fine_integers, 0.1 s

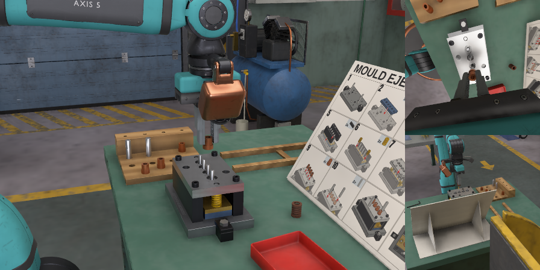R 387 -15 157, 1 1 -100, 100 1 1, 16. Camera 170 -744 431, 26 91 -34, 96 -27 -1
38664,-1490,15682,-22017,-22333,-212,1572

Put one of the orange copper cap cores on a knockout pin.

38624,-3999,14034,-22073,-22389,-52,47
